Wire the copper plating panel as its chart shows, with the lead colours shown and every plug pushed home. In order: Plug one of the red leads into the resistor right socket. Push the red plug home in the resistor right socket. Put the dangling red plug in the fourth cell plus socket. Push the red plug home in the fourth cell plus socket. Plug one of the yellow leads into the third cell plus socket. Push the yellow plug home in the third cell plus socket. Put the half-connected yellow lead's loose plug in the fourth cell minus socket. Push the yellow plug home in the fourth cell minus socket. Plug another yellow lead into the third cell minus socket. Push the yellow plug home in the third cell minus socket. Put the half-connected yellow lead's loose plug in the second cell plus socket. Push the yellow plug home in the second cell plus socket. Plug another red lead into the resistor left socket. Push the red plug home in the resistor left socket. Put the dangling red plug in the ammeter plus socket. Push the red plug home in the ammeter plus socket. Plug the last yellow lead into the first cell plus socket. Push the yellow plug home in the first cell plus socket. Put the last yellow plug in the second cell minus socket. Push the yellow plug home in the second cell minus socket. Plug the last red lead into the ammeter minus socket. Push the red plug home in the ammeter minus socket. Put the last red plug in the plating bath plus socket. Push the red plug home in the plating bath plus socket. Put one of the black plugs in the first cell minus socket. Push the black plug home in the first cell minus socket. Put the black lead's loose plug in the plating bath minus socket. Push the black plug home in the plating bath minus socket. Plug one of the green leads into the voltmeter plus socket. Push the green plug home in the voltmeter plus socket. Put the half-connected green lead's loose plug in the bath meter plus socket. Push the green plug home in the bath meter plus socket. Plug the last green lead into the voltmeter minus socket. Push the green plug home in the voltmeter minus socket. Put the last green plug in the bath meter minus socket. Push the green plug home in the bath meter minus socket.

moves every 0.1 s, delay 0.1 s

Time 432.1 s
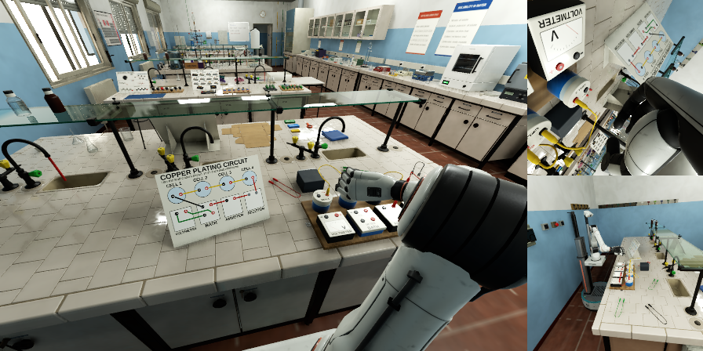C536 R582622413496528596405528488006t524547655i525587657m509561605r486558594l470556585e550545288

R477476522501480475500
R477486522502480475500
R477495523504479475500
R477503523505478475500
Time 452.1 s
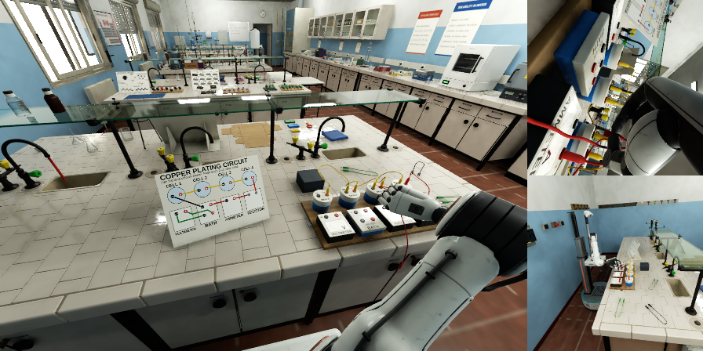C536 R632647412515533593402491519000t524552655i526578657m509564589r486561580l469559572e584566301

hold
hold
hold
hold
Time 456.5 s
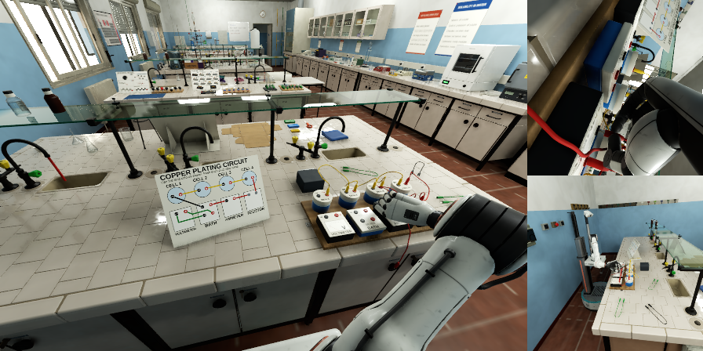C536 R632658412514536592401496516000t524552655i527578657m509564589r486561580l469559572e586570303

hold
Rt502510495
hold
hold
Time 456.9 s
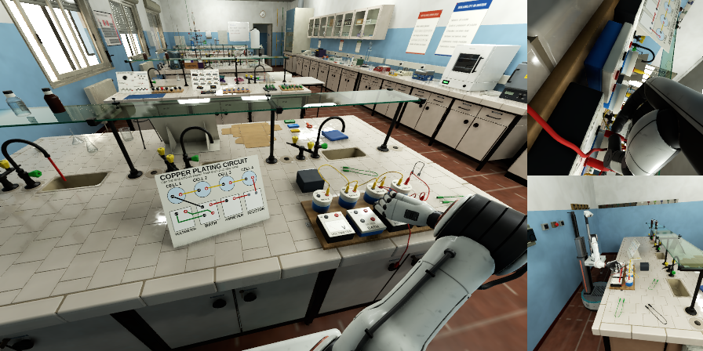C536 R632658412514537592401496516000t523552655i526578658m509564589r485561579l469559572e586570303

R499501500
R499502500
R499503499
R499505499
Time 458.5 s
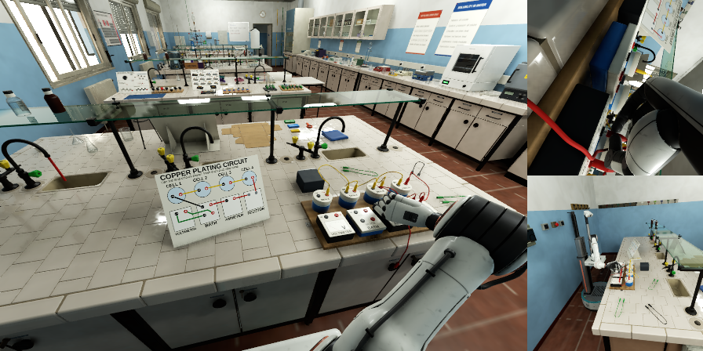C536 R633660412514536592401496516000t522553655i526578657m509563590r485561581l468559573e587571304

R499499500t502497500i499506499l501497510
R499491500t501496501i499506500m500500506
R498482500t501496501m500500503r500500503l500500505
R498478500t500499500i500501500m499500503r500500503
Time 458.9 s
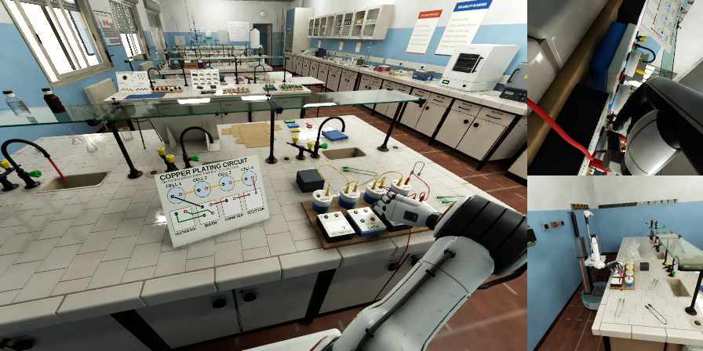C536 R632656412514537592401496516003t524549655i525585657m509561600r486558589l469556583e586569303

R499480500m499500503r500500503
R500488500m500500503r500500503l501500501
Rm500500503r500499502
R499499499i500499500m500501503
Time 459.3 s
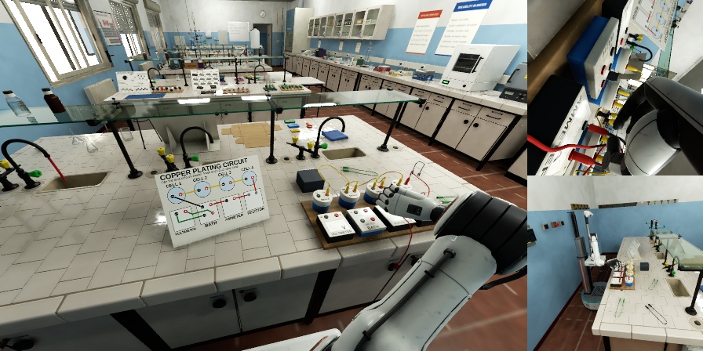C536 R633651413514537592401496516002t524549654i525585657m509561604r486558593l470556585e584568302

Rr500499501
hold
hold
hold
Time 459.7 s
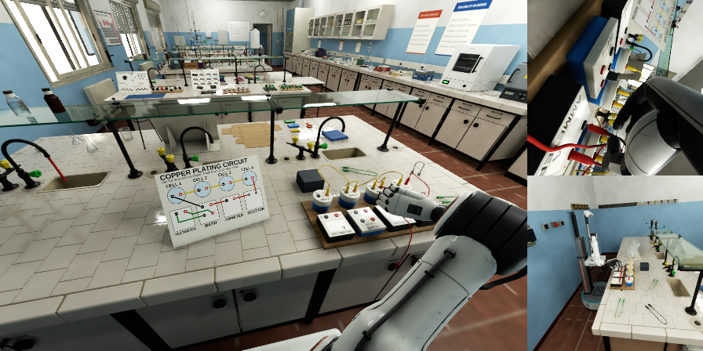C536 R633651412514537592401496516003t524549654i525584657m509562605r486557594l470556585e584567302

Rt500505500i500495500
hold
Ri501495500
Rt500503500i501494500
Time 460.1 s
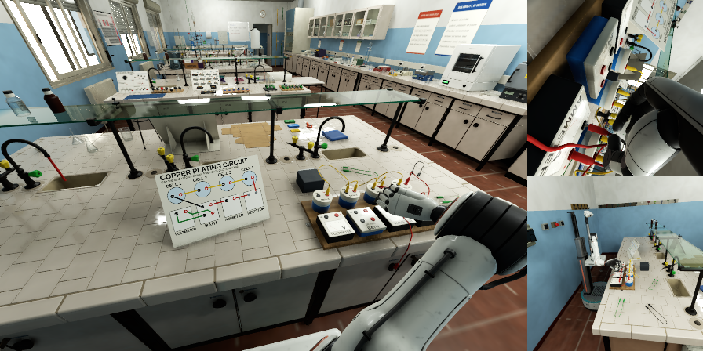C536 R633651412514536592401496516000t524553654i526581657m509562605r486557594l470556585e584567302

Rt500503500
Rt500503500i500495499
Rt500504500i500495499
Rt500504500i501495499
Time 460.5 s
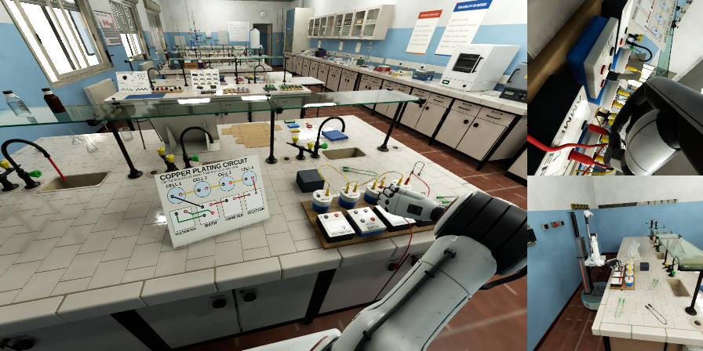C536 R633651412514536592401496516000t524556655i526575657m509562605r486557594l470556585e584567302

R500500500t500505500
R500503500t500502498i500497498
R499505499t501506496i501493495m500500497r500501497l500500497
R499506499t501510494i502489493m500499495r500500496l501500496
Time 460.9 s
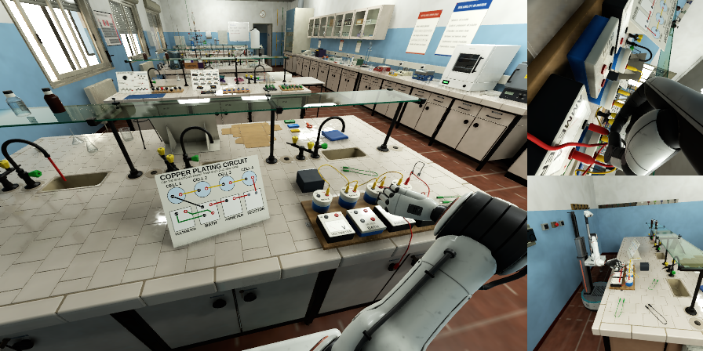C536 R633652413514536592401496516000t524557655i526575658m509562605r486557594l470556585e585568302

R499506499r500500496l501501496
R499508499m500500495r500500496l501501496
R498509499499500500500m500500495r500500496
R498510499m500500496r500501496l501501497
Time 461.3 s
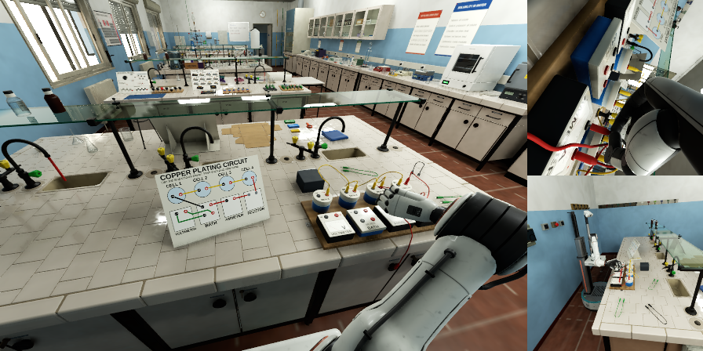C536 R633653413514536592401496516000t524557655i526575657m509562598r486557587l470557579e585568303

R498511500m500500496r500501496l500501497
R499511500m500500496r500501496l500501497
R499511499m500500496r500501496l500501497
R499513499m500501496r500501497l500501497
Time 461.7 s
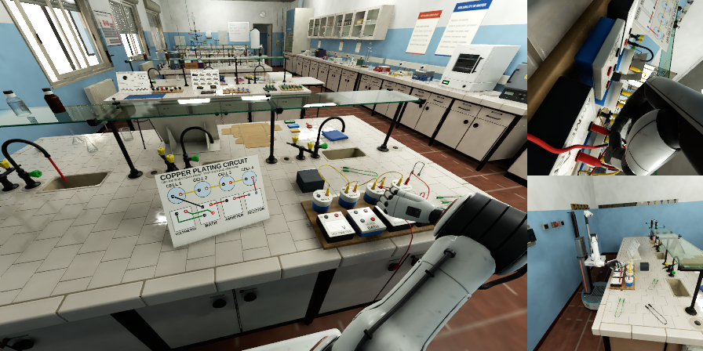C536 R633654413514536592401496516000t524557655i526575657m509562593r486558582l470558575e586569303

R498516499r499502498
R500500501500500500500m500502498r499502498
hold
Rr500502499
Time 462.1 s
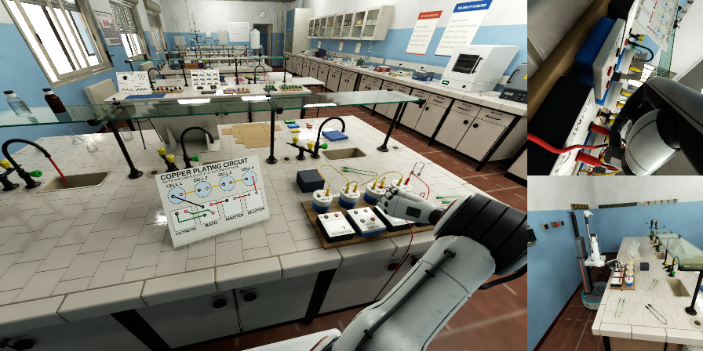C536 R633654413514536592401496516000t524557655i526575657m509564589r486560580l469559573e585569303

Rr500501499
hold
hold
R499502499
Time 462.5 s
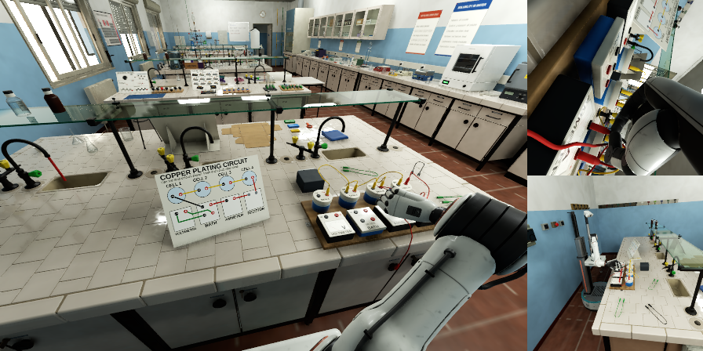C536 R633654413514536592401496516000t524557655i526575657m509564589r486561580l469559572e585569303

R499501499
hold
R499501500
hold
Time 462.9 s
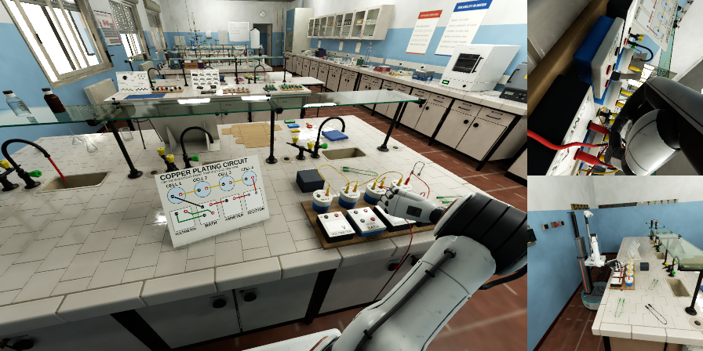C536 R633653413514536592401496516000t524557655i526575657m509564589r486561580l469559572e585569303

hold
R499499500
hold
hold
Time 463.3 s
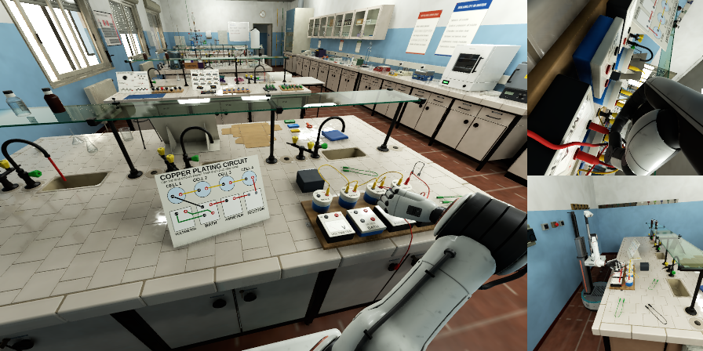C536 R633653413514536592401496516000t524557655i526575657m509564589r486561580l469559572e585569303

hold
R499499499
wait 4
Rt501507496i501492495m500499502r500500501l500500501
Rt501499498i500502498m500500503r500496504l502497504
Rt500491499i499510499m500496510r500495509l502496508
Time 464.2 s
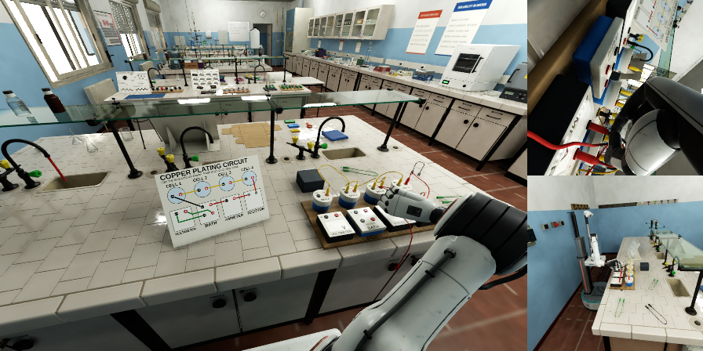C536 R633653413514536592401496516000t524557655i526575657m510563590r486561580l469559573e585569303

Rt500490500i498512500m499499509r500498508l501498506
Rt500491501i499509501r500500505l500499504
Rt500496501m500500503r500500503l500500503
Rt500498501m500500503r500500503
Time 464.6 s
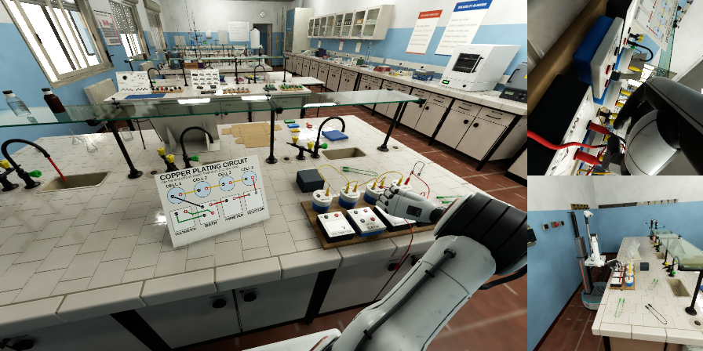C536 R633653413514536592401496516005t524547654i525587657m509562600r486557589l470555581e585569303

Rm500500503r500500503l501500503
R499499495m500500503r500500503
R498499489m500500503l500500502
R497497481i500499500
